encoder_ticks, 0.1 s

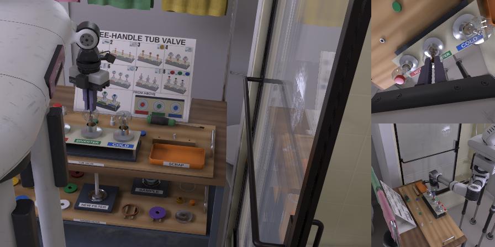R joints -34 110 88 123 72 82 -58, 585 -195 1007, -1 1 -100, -50 -87 0, 8. Torso joints 671. Base. Camera -644 -339 1700, 85 -10 -52, -8 -99 7
1662,3294,3045,3446,2864,2979,1386,8,671,0,0,2048

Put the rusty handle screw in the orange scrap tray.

1659,3281,2996,3435,2849,3028,1386,5,671,0,0,2048
